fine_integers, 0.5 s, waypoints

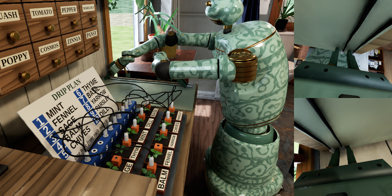R 870 -130 -6, 73 -5 -68, 7 100 1, 21. L 372 -86 -5, -73 10 -68, -14 -99 1, 25. Base. Camera 381 1068 463, 17 -88 -44, -98 -18 -1
86959,-13032,-643,899,23216,-281,2148,37180,-8566,-509,-28247,2095,12420,2523,0,0,0

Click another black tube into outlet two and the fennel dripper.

86959,-13008,-771,921,23247,-260,2148,36064,-8518,-622,-28247,2085,12419,2524,-10,-23,2
